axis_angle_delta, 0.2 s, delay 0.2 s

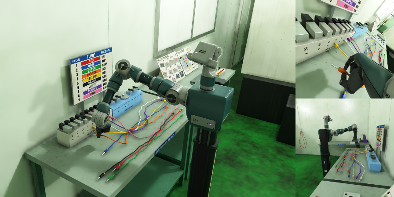R 237 -577 74, 3 -11 -99, -93 -36 1, 2, tips 18 34 107, 19 57 109, 7 45 64, -10 42 57, -22 41 52. Base. Camera 1305 349 979, -79 -44 -42, -50 86 4

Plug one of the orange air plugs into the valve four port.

position: -3.6 -3.1 -1.8; rotation: 0.00 -0.01 -1.00 19.9; gripper: 0.0; thumb: 0.2 1.7 -1.0; index: 0.3 -1.6 -1.1; middle: 0.0 0.0 -0.1; ring: 0.0 0.0 0.0; little: 0.1 0.1 -0.1
base: 0.0 0.0 0.0
